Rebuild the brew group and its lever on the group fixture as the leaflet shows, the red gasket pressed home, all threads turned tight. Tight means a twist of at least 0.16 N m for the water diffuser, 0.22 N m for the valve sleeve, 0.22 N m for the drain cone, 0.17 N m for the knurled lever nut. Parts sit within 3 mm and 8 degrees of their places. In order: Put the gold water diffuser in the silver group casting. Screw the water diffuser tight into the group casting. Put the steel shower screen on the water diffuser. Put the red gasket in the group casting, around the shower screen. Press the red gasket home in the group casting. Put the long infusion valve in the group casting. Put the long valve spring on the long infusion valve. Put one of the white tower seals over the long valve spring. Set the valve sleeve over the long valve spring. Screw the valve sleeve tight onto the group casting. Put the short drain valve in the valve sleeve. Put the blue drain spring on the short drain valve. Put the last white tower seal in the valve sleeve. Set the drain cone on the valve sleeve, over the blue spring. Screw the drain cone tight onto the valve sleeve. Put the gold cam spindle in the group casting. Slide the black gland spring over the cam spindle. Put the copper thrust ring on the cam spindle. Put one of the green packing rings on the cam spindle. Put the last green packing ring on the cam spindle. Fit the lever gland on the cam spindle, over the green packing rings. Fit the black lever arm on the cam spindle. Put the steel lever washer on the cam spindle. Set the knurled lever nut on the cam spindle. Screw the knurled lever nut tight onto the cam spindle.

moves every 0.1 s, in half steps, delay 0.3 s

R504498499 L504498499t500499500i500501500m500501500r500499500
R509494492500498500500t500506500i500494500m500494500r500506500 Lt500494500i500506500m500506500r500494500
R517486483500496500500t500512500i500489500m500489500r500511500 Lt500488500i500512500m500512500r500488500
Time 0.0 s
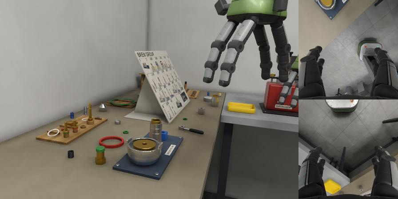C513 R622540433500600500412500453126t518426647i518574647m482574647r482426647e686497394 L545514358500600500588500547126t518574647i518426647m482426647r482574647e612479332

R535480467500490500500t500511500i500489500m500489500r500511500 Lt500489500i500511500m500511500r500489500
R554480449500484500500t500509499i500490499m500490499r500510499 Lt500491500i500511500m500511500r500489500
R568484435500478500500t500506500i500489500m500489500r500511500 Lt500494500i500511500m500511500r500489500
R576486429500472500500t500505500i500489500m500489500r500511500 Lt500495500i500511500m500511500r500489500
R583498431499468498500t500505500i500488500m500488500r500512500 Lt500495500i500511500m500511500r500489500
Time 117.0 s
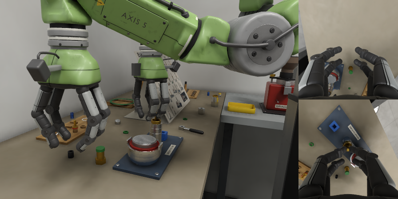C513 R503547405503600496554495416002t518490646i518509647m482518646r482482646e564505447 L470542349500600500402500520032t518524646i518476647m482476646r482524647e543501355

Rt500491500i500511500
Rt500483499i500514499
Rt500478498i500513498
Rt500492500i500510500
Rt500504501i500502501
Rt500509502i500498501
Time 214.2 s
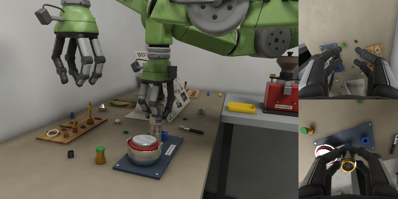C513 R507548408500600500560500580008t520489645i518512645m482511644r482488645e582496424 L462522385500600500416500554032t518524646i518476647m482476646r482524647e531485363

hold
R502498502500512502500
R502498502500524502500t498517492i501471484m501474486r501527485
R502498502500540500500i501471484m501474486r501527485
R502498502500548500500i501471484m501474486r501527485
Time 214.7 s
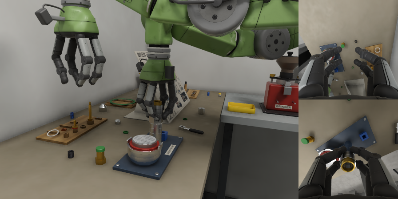C513 R507548407501600500577500564007t520489645i518512645m482511644r482488645e582497424 L462522385500600500416500554032t518524646i518476647m482476646r482524647e531485363

R502498502500536500500t498514493i502475487m502478489r502524488
Rt498512494i502478489m502481491r502520490
Rt498514493i502475487m502478489r502523488
Rt498516492i502472485m502476487r502526486
R502498502500502502500t498517491i502471484m502474486r502528485
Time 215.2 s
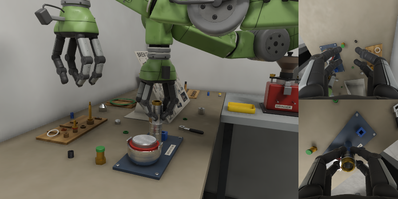C513 R507548407500600500592500538008t519489645i518512645m482511644r482488645e582498424 L462522385500600500416500554032t518524646i518476647m482476646r482524647e531485363

R502498502500512502500i502471484m502474486r502528485
R502498502500524500500i502471484m502474486r502528484
R502498502500540500500i502471484m502474486r502528484
R502498502502548500500i502471484m502474486r502528484
R502498502502534500500i502471484m502474486r502528484
R502498502500514500500i502471484m502474486r502528484
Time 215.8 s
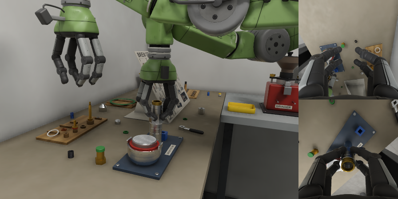C513 R507548407500600500595500530008t519489645i518512645m482511644r482488645e582499424 L462521385500600500416500554032t518524646i518476647m482476646r482524647e531485363

Ri502471484m502474486r502528484
Ri502471484m502474486r502528484
R502498502500502502500i502471484m502474486r502528485
R502498502500512502500i502471484m502474486r502528485
R502498502502524500500i502471484m502474486r502528484
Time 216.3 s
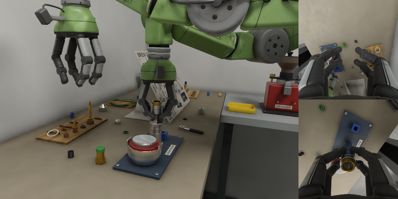C513 R507548407500600500600500507008t519489645i518512645m482511644r482488645e581500424 L462522385500600500416500554032t518524646i518476647m482476646r482524647e531485363

R502498502502540500500i502471484m502474486r502528484
R502498502500548500500i502471484m502474486r502528484
R502498502500534500500i502471484m502474486r502528484
Rt498517492i502471484m502474486r502528484
Ri502471484m502474486r502528484
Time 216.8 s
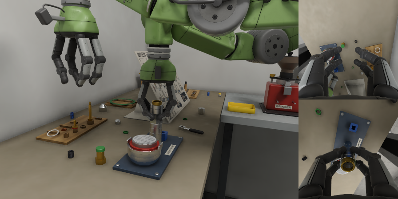C513 R507548407500600500600500491008t519489645i518512645m482511644r482488645e581500423 L462522385500600500416500554032t518524646i518476647m482476646r482524647e531485363

R502498502500502502500i502471484m503474486r502528484
Ri503471484m503474486r503528484
Ri503471484m503474486r503528484
Ri503471484m503474486r503528484
R502498502502510500500i503471484m503474486r503528484
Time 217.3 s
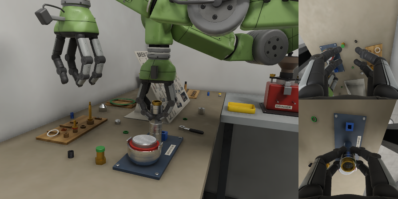C513 R507548407500600500597500476008t519489645i518512645m482511645r482488645e581501423 L462522385500600500416500554032t518524646i518476647m482476646r482524647e531485363

R502498502500524500500i503471484m503474486r503528484
R502498502500540500500i503471484m503474486r503528484
R502498502500548500500i503471484m503474486r503528484
R502498502500534500500i503471484m503474486r503528484
Ri503471484m503474486r503528484
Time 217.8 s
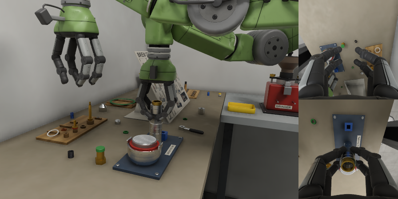C513 R507548407500600500595500468008t519489645i518512645m482511644r482488645e581501423 L462522385500600500416500554032t518524646i518476647m482476646r482524647e531485363

Ri503471484m503474486r503528484
Ri503471484m503474486r503528484
R502498502502502500500i503471484m503474486r503528484
R502498502502512500500i503471484m503474486r503528484
R502498502500526500500i503471484m503474486r503528484
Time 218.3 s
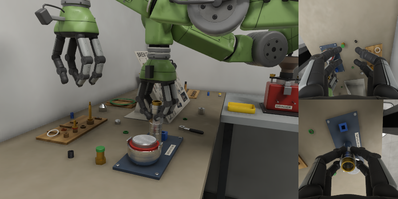C513 R507548407500600500585500447008t519489645i518512645m482511645r482488645e581502423 L462522385500600500416500554032t518524646i518476647m482476646r482524647e531485363

R503498503500540500500i503471484m503474486r503528484
R502498502500548500500i503471484m503474486r503528484
R504498501500536500500i503471484m503475486r503528484
Rt497516492i503471484m503474486r503528484
Ri503471484m503475486r503528484
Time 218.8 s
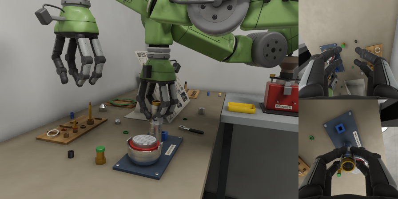C513 R507548407500600500572500431008t519489645i518512645m482511645r482488645e581503423 L462522385500600500416500554032t518524646i518476647m482476646r482524647e531485363

Ri503471484m503475486r503528484
R504498501502502500500i503471484m504474486r503528484
R504498501502512500500i504471484m504474486r503528484
R504498501500524500500i504471484m504474486r503528484
R505498503500540500500i504471484m504475487r504528484
R505498503500548500500i504471484m504475487r504528484
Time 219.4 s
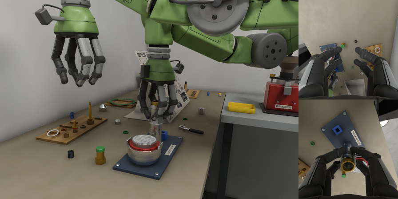C513 R507548407500600500564500423008t519489645i518512645m482511645r482488645e581503423 L462522385500600500416500554032t518524646i518476647m482476646r482524647e531485363

R504498501500536500500i504471484m504475487r504528484
Ri504471484m504475487r504528484
Ri504471484m504475486r504528484
Ri504471484m504475487r504528484
R504498501502502500500i504471484m504475487r504528484
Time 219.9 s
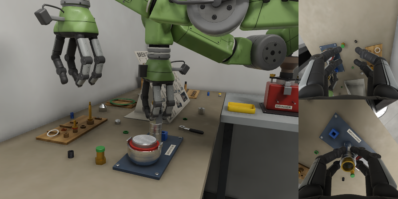C513 R507548407500600500538500408008t519489645i518512645m482511645r482488645e581504423 L462522385500600500416500554032t518524646i518476647m482476646r482524647e531485363

R504498501500512500500i504471484m504475487r504528484
R504498501500524500500i504471484m504475487r504528484
R504498501500540500500i504472484m504475487r504528484
R504498501500548500500i504471484m504475487r504528484
R504498501500534500500i504471484m504475487r504528484
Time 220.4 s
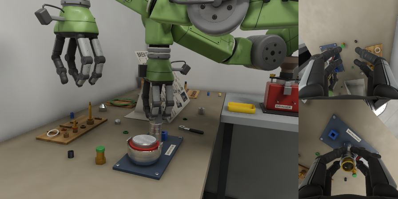C513 R507548407500600500532500405008t519489645i518512645m482511645r482488645e581504423 L462522385500600500416500554032t518524646i518476647m482476646r482524647e531485363

Ri504471484m504475487r504528484
Ri504471484m504475487r504528484
Ri504471484m504475487r504528484
R504498501500504500500i504472484m504475487r504528484
R504498501500512500500i504472484m504475487r504528484
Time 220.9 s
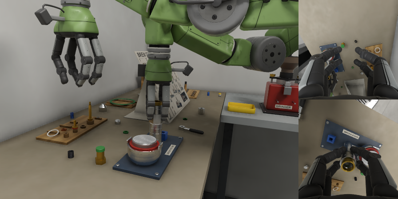C513 R507548407500600500507500400008t519489645i518512645m482511645r482488645e580505423 L462522385500600500416500554032t518524646i518476647m482476646r482524647e531485363

R504498501500524500500i504472484m504475487r504528484
R504498501502540500500i504471484m504475486r504528484
R504498501500548498500i504471484m504475486r504528484
R504498501500534498500i504471484m504475487r504528484
R504498501500514500500i504471484m504475487r504528484
Ri504471484m504475487r504528484
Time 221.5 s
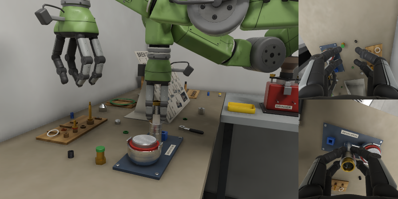C513 R507548407500600500491500400008t519489645i518512645m482511645r482488645e580506423 L462522385500600500416500554032t518524646i518476647m482476646r482524647e531485363

Ri504471484m504475487r504528484
R504498501500502500500i504472484m504475487r504528484
R504498501500512500500i504472484m504475487r504528484
R504498501500524500500i504472484m505475487r504528484
R504498501500540498500i504472484m505475487r504528484
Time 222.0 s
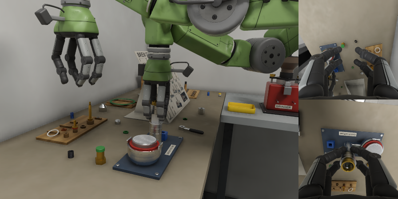C513 R507548407500600500476500403008t519489645i518512645m482511645r482488645e580506423 L462522385500600500416500554032t518524646i518476647m482476646r482524647e531485363

R504498501500548498500i505471484m505475487r504528484
R504498501500536500500i505471484m505475487r504528484
Ri505471484m505475487r504528484
Ri505472484m505475487r505528484
Ri505472484m505475487r505528484
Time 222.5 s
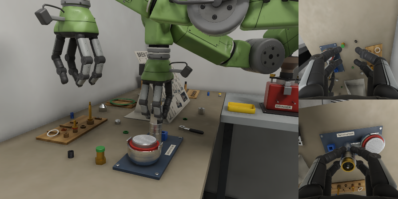C513 R507548407500600500453500412008t519489645i518513645m482511645r482488645e580507423 L462522385500600500416500554032t518524646i518476647m482476646r482524647e531485363

R504498501500502500500i505472484m505475487r505527484
R504498501500512500500i505472484m505475487r505528484
R504498501500524498500i505471484m505475487r505528484
R504498501500540498500i505471484m505475487r505528484
R504498501500548500500i505471484m505475487r505528484
R504498501500536500500i505471484m505475487r505528484
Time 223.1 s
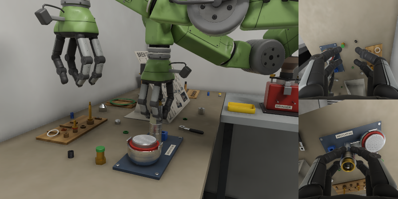C513 R507548407500600500444500417008t519489645i518513645m482511645r482488645e580507423 L462522385500600500416500554032t518524646i518476647m482476646r482524647e531485363

Ri505472484m505475487r505528484
Ri505472484m505475487r505528484
Ri505472484m505475487r505527484
R504498501500502500500i505472484m505475487r505528484
R504498501500512500500i505471484m505475487r505528484
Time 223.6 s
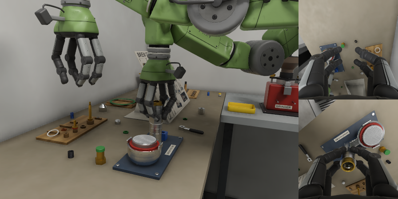C513 R507548408500600500424500436008t519489645i518513645m482511645r482488645e580508423 L462522385500600500416500554032t518524646i518476647m482476646r482524647e531485363

R504498501500526500500i505471484m505475487r505528484
R504498501500542498500i505471484m505475487r505528484
R504496501500548498500i505471484m505475487r505528484
R504496501500536500500i505472484m505475487r505528484
Rt497516492i505472484m505475487r505527484
Ri505472484m505475487r505527484
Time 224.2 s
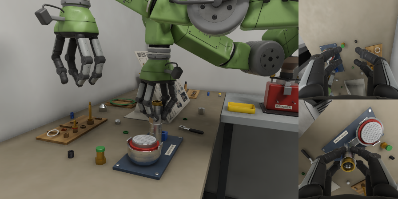C513 R507548408500600500414500449008t519489645i518512645m482511645r482488645e579508423 L462522385500600500416500554032t518524646i518476647m482476646r482524647e531485363

Ri505472484m505475487r505527484
Rt498512494i503478489m503481491r503521489
Rt499504498i502492497m502493497r501508497
Rt500499500i500501500m500501500r500499500
Rt500499500i500501500m500501500r500499500
R504498501t500498500i500501500m500501500r500498500
Rt500498500i500502500m500501500r500497500
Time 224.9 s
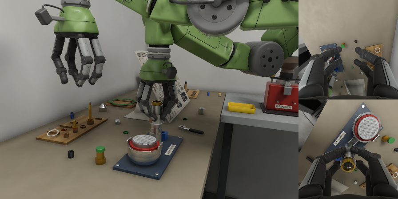C513 R507548408500600500408500462009t519488645i518513646m482512645r482488645e579509423 L462522385500600500416500554032t518524646i518476647m482476646r482524647e531485363

Rt499494500i500506500m500505500r500493500
Rt499491501i500509500m500509501r500490501
Ri500509500m500510501r500489501
Rm500506501r500495501
Ri500501501m500502501r500499501
hold
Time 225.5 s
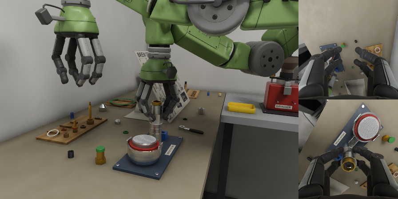C513 R507548408500600500407500462023t519481646i518520646m482519646r482481645e579509423 L462521385500600500416500554032t518524646i518476647m482476646r482524647e531485363

Rm500499500
Ri500499500
hold
R502496500 Lt500498500i500503500m500502500r500497500
R502480500 Lt500495500i500505500m500505500r500495500
R502460500 Lr500495500
R504432501 Lt500496499i500506498m500506498r500493498
R514416507500502500500 L503498503t500485494i500523491m500522491r500477490
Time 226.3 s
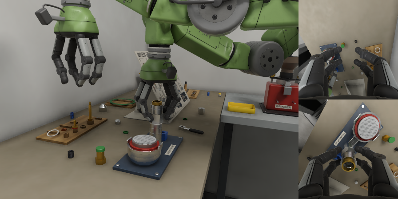C513 R507548408500600500407500463031t518477646i518524647m482524647r482476647e579509423 L462522385500600500416500554032t518524646i518476647m482476646r482523647e531485363

R544434525500510500500 L499500515t500496499i500505499m500505499r500494498
R578466548500518500500 L497506531t500490497i500513495m500513495r500487495
R595490561500524500500 L490520557t500507504i500488505m500490505r500512505
R596500565500528498500 L483534580t500507503m500490504
R592512566500532498500 L477544591i500489504
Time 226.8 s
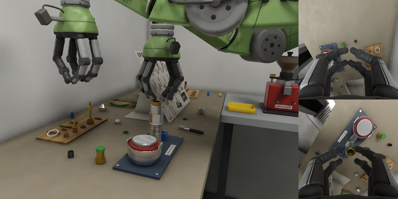C513 R510533409500600500406500465031t518477646i518524647m482524647r482476647e581498424 L461522386500600500416500554001t518511643i518494642m482492642r482506642e531485364

R588520565502534498500 L474548594
R589526562502532500500e600498517 L472550596502494502500
R593524561502530500500 L472550594502490502500
R597518559500526500500 L471548592503488503500
R599514558500520500500 L471548590501488504500
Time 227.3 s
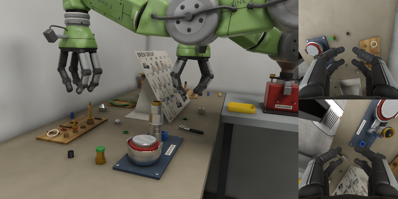C513 R534534425500600499401500489031t518477646i518524647m482524647r482476647e606499431 L456531406501600499416501554019t518517647i518483647m482483647r482517647e522490374

R596514557 L472554586
R589516550502504498500 L476556577
R570516538 L485552551
R548516524 L491540526
R525510511 L497524507
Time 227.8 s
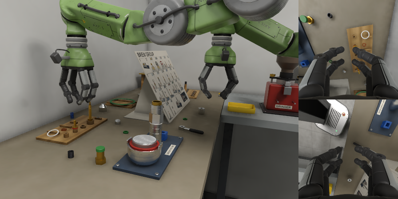C513 R558539441499600499400499509031t518477646i518524647m482524647r482476647e631500431 L448544429501600498412502547019t518518647i518482647m482482647r482518647e512489388

hold
R502500500 L502500498502500502500
hold
L502500500e498512500
L502508500e498512500
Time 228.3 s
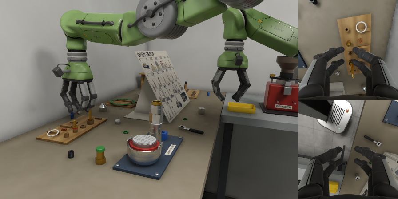C513 R569542447500600500400500509031t518477646i518524647m482524647r482476647e640501428 L446553436500600499411501547019t518518647i518482647m482482647r482518647e509486392

L502520498e498506500
L500526498
L502532498
L502528498
L502520498
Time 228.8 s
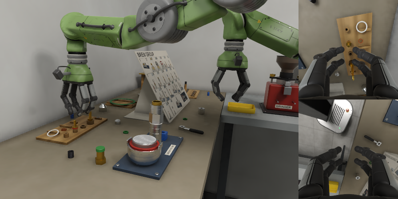C513 R568542447500600500400500509031t518477646i518524647m482524647r482476647e640501428 L446555437500600500412500547019t518518647i518482647m482482647r482518647e509488392

L502510500
hold
hold
hold
Lt500490500i500510500
